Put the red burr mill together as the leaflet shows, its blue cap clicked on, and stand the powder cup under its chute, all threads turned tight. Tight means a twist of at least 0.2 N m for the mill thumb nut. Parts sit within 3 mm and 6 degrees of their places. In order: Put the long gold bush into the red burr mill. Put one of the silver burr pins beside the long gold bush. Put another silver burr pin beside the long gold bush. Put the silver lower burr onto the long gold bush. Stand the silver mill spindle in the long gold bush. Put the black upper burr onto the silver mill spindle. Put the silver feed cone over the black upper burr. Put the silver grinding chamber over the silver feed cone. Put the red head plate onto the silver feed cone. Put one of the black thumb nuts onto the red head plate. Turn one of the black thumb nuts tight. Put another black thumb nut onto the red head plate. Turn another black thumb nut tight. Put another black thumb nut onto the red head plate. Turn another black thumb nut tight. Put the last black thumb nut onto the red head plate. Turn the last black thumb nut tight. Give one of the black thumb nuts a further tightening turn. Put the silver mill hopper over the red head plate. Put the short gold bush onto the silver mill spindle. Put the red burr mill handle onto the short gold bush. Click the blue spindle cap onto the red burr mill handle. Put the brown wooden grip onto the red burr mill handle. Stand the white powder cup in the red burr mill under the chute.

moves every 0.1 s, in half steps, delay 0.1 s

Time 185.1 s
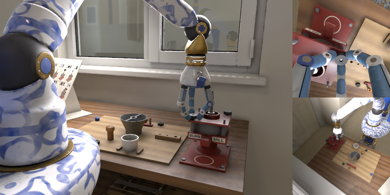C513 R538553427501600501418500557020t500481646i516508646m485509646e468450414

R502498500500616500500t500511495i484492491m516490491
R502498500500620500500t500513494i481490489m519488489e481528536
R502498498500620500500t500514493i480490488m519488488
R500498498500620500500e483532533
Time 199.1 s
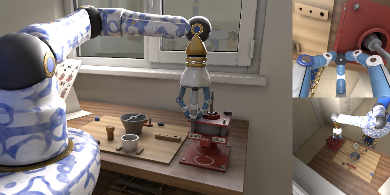C513 R537554427500600500564500423018t500483645i514509645m485508645e457487440

R500498502500550500500
R500500502500540500500
R500500502502536500500
R500498502500536500500
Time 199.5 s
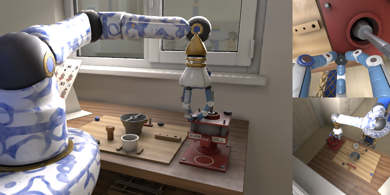C513 R537554427500600501532501405018t500483645i515508645m486509645e457489440

R500500502500536500500e498510502
R502500502500536500500
R502500500500536500500
R502500500500536500500i474490484m523481483
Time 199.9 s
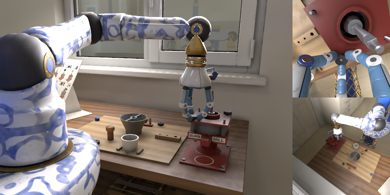C513 R537554427500600500509500400018t500483645i515507645m486510645e457491441

R500500502500538500500e500508502
R500500502500536500500
R502500502500536500500i473492484m521480483
R502500500500538500500e500508502
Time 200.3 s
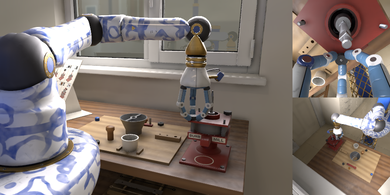C513 R537554427500600500482500402018t500483645i516507645m487510645e457492441

R502500500500538498500
R502500500500536498500i472493484m521479483
R502500500500536500500
R502500500500528500500i472494484m520478483e502510502
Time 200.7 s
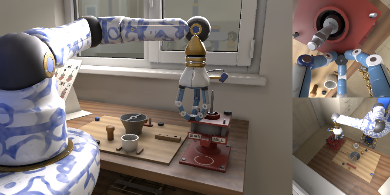C513 R537554427500600500456500410018t500483645i516507645m487510645e457493441

R502500500500518500500
R500500500500512500500
R502500500500512500500
R502500500500514500500
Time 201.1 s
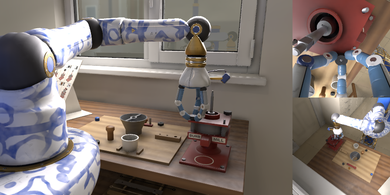C513 R537554427500600500445500416018t500483645i515507645m486510645e457494442

R502500500500514500500i472494484m520477483
R502500500500512500500
R500500500500512500500
R500500500500514500500
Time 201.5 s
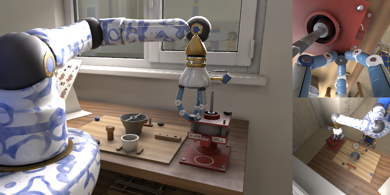C513 R537554427500600500439500421018t500483645i514509645m485508646e457494442

R500498502500514500500
R502498502500512500500
R502500500500514500500
R500500500500524500500e498510502
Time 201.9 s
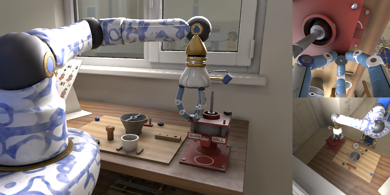C513 R537554427500600500432500427018t500483645i514509645m485508646e457494442

R500500500500532500500
R500500502500536500500
R500500502500538500500
R500498500500538498500
